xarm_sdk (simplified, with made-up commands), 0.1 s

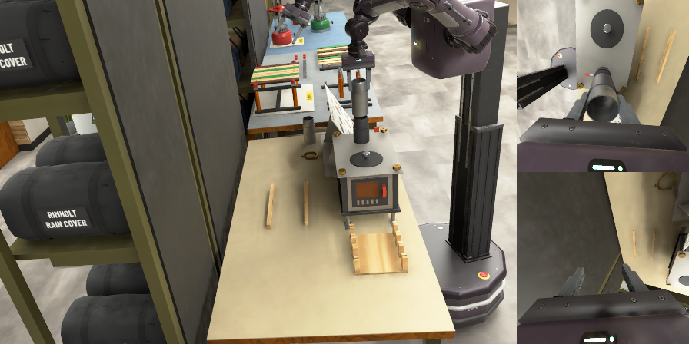R 572 -325 566, 63 23 -74, -75 43 -50, 70. L 400 43 433, 0 0 -100, 97 -25 0, 52. Base. Camera 980 1650 1061, -9 -87 -48, -97 18 -14
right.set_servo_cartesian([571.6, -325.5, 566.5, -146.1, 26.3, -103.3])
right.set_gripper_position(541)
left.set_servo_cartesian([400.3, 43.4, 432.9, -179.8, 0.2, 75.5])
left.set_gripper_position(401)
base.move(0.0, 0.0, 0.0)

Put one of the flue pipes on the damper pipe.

right.set_servo_cartesian([571.8, -325.8, 566.4, -146.1, 26.3, -103.3])
left.set_servo_cartesian([400.9, 45.1, 428.4, -179.8, 0.2, 75.5])
left.set_gripper_position(324)
base.move(0.1, 0.2, 0.0)
